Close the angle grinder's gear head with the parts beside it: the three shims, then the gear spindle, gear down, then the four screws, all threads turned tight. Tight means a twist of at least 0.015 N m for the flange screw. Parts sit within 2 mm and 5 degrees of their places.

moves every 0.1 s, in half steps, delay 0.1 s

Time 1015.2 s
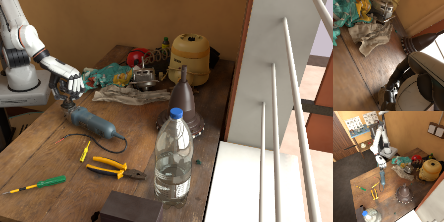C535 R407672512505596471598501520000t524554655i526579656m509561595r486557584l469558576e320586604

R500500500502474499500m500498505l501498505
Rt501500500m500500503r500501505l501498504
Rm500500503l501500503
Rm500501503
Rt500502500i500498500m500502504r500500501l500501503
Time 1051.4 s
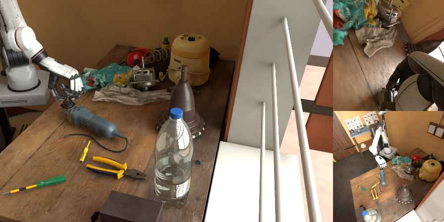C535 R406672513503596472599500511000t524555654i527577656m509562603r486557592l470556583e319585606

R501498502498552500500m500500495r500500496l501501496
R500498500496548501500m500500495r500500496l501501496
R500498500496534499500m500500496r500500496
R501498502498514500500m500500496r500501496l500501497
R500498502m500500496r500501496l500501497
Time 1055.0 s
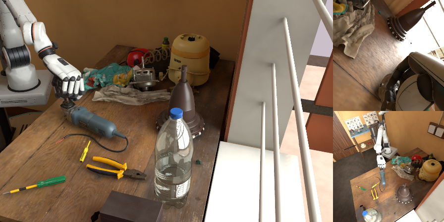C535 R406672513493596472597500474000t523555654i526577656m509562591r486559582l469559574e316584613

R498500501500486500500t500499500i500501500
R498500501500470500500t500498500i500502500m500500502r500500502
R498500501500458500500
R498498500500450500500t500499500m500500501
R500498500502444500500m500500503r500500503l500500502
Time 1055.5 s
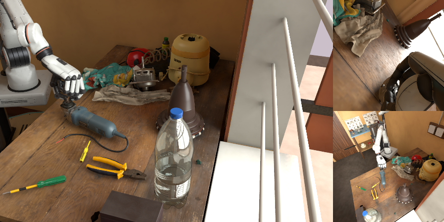C535 R406672513499595470600500499000t523554655i526579656m509562594r486558584l469558576e318585609

R500500500502442499500t501500500i500501500m500500507l500500503
R498500500502444499500m500500507r500500503l500500504
R498500500504466501500m500500507r499500503
R500500500504486501500m500500503r499500503l500500502
Rm500501503r500500503l500499502
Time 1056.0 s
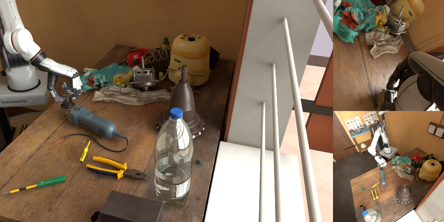C535 R407672513512595473591500541000t524554655i526580656m509561603r486558589l469558581e322587599

Rr500500503
Rt501502500i500498500r500500503l501498503
R498500501500502500500t500505500i500495500
R500500502500506500500
R501498502500524500500t500499500i500495500
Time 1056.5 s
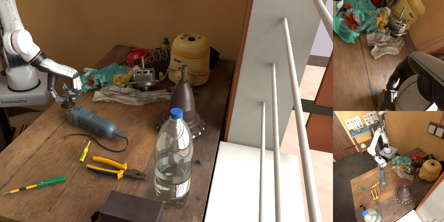C535 R407672513512596474591500541000t524556655i526578657m509562605r486557593l469556584e322587600

R502500500500546500500t500501499i500498499l501500499
R502500500498556500500t501504497i501497497m500500497r500500497l501501497
R500500502498558501500t502507497i501496497m500500495r500500496l501501496
R500500502498552501500r500500496l501501496
R501500502496548499500m500500495r500500496l501501496
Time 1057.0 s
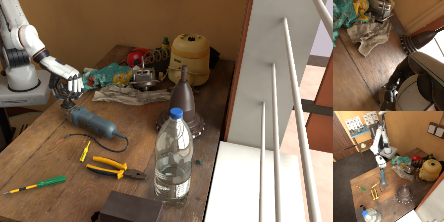C535 R406672513498596472600501497000t524556654i526577656m509562601r486557590l470556581e318585610

R501500502496540499500m500500496r500500496l501501497
R500498502498522500500m500500496r500501496l500501497
R500498500m500500496r500501496l500501497
Rm500500496r500501496l500501497
R500500502498500500500m500500496r500501496l500501497
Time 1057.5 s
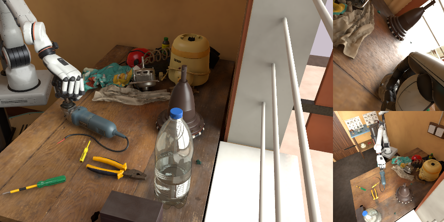C535 R406672513492596473596500474000t524556655i526577656m509562594r486558584l470558576e316584612

Rm500501496l500501497
Rr499502498
hold
hold
R500500500500498500500t501504498i500497499r500501499
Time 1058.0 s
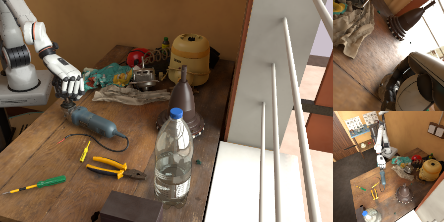C535 R406672513492596472596500474000t524556655i526577656m509563590r486560580l469560572e316584613

R500500500500494500500t500501499i500499499r501500500
R498500501500480500500t500499500i500501500r500499500
R498500501500464500500t500498500i500502500
R498500501500452500500
R498498500502446500500m500500501r500500501l500500501
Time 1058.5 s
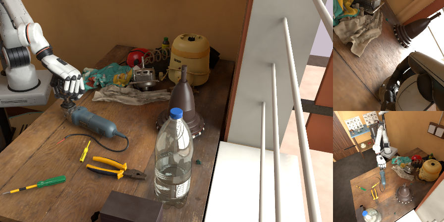C535 R406672513499595470600501498000t524554655i526579656m509563590r486559580l469559572e317585610

R498498500502444499500i500501500m500499503r500499503l500499502
R500500500502444499500m500499508r500500505l500498505
R500500500502452499500m500498510r500499504l500499505
R500500500502476500500m500500504r501496505l500499505
Rm499500503r500497505l500500504
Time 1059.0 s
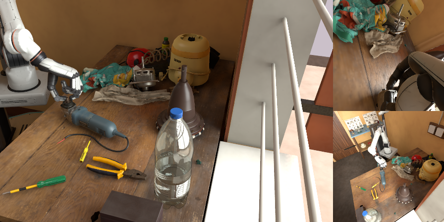C535 R407672513512595472592500540000t524554654i526580656m510561599r486557586l469558578e322587600

R500500502502500500500t501499500m499500503r500500503
Rm500500503r500501502l500500502
Rm500500503r500501502
Rt500504500i500495500m500501504r500501504l501498504
R500498500500502500500
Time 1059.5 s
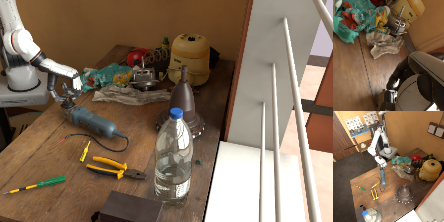C535 R407672513512596473592500540000t525554654i526579657m509561603r486557592l469557583e322587600

R500498500500514500500t500504500i500495500
R501500502500536500500t500500499i500499499l501500500
R501500502500552500500t500502498i500497498m500500498r499500498l501500498
R502500500498556500500t501505497i501495497m500500495r499500496l501500496
R500498500498554501500r500500496
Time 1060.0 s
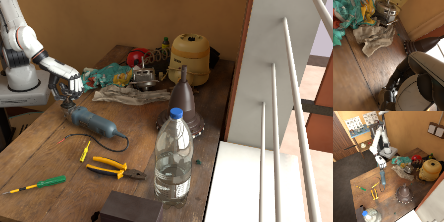C535 R406672512502596472600500506000t524554654i526576656m509562602r486557591l470556583e319585607

R500498502498548501500t502506498m500500495r500500496l501501496
R501500502496546499500m500500496r500500496l501501496
R501498502496532499500m500500496r500501496
Rt502506497m500500496r500501496l500501497
R500498502498502500500m500500496r500501496l500501497
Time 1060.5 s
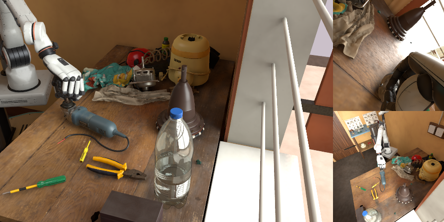C535 R406672513492596473596500473000t524555655i526577656m509562595r486558585l470557577e316584613

Rm500500496r500501496l500501497
hold
Rt501503499i500498499m500500499r499500500
R500500500500498500500t500499500i500501500m500500502r500499502l500500502
R498500501500486500500
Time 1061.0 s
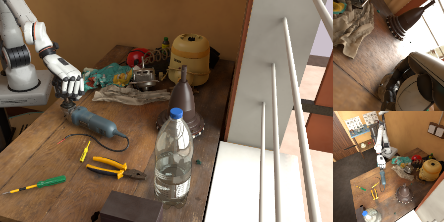C535 R406672513492596472596500473000t524555655i526577656m509562592r486558582l469558575e316584613

R498500501500468500500t500498500i500502500r500500501
R498500501500456500500
R500498500502450500500
R500498502502446499500i499501500m500500503r500499503l501498503
R498500500502444499500i500502500m500501506l501498505
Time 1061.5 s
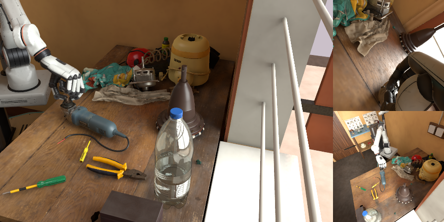C535 R407672513504595470599501514000t524553655i526579656m509562594r486557584l469558577e319585607

R498500500502444499500t501500500i500501500m499500506r500499503l500498505
R500500500502462500500m499501505r500500503l500499505
R500500500m500500503r500500503l500500503
Rm500500503r500500503l501500502
Rm500500503r500500503l501500501
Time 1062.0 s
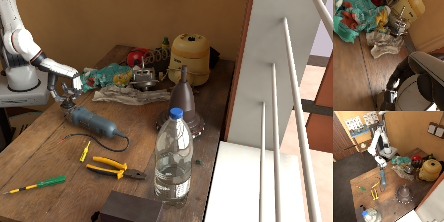C535 R407672513512595473591500540000t524553655i526580656m509562602r486556590l469556584e322587600

Rt500499500i500501500m500500503
Rr500501502
R500498502
R500494502
R500492502r499500501
hold
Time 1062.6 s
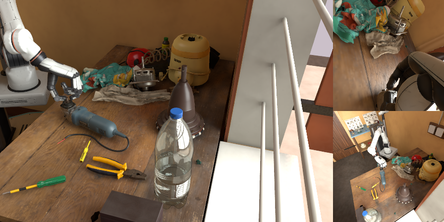C535 R407671513511596473592500540000t524552654i526581656m509562605r486557593l470556584e322587600

Rm500500501
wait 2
R501494502503508497500
R505490503503516495500
R507492504502522492500
R509498506502526490500
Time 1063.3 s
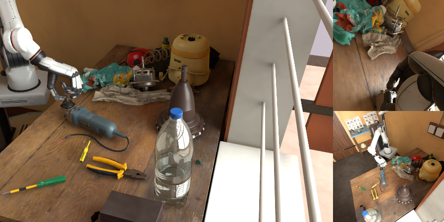C535 R408670513512596474595497533000t524552655i526581656m509562605r486557593l470556584e320586602

R507500504502522492500
R505498503499516494500
R501498502499508496500
hold
R500500502
